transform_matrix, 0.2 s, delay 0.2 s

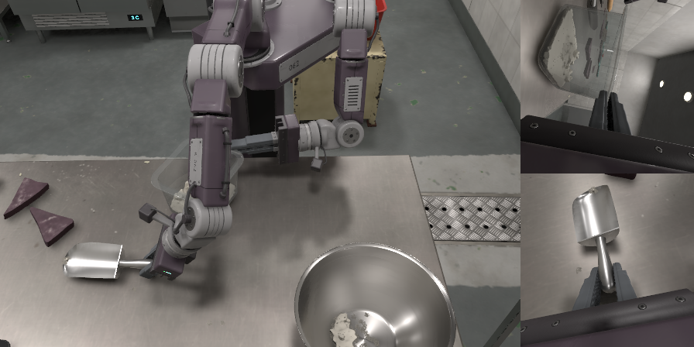R 248 -650 21, -51 -32 -80, -63 77 10, 21. L 191 -348 114, -56 -83 1, 0 1 100, 4. Camera 801 -807 842, -51 44 -73, 69 72 -5
right matrix: -0.584 -0.631 -0.510 0.248 -0.555 0.769 -0.316 -0.650 0.592 0.099 -0.800 0.021; gripper: 0.021
left matrix: 0.826 0.002 -0.564 0.191 -0.564 0.006 -0.826 -0.348 0.002 1.000 0.006 0.114; gripper: 0.004

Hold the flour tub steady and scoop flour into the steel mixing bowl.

right matrix: -0.583 -0.631 -0.513 0.247 -0.553 0.770 -0.318 -0.650 0.595 0.098 -0.797 0.016; gripper: 0.012
left matrix: 0.825 0.002 -0.565 0.191 -0.565 0.005 -0.825 -0.347 0.001 1.000 0.006 0.112; gripper: 0.005
